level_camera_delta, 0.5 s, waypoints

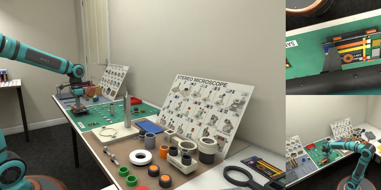R -399 346 1063, -1 100 -1, -56 0 83, 0. Base. Camera 1182, 0 24 97, 100 0 0

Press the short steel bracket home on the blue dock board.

R502513502500500499500 B500500500
